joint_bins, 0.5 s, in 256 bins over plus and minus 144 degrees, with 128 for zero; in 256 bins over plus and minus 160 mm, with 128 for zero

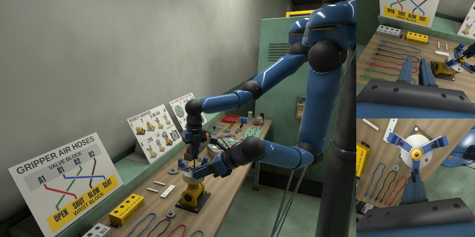R joints -43 57 33 0 -90 -78, 550 222 1068, 0 0 -100, -85 -52 0, 4. L joints 45 -2 116 43 -79 130, 493 419 1099, 81 -14 -57, -17 -98 0, 20. Torso joints 832. Base. Camera 347 1181 1542, 26 -92 -29, -96 -27 -3

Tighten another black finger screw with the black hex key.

128 127 129 128 128 185 0 128 128 128 128 128 128 53 128 128 128 128
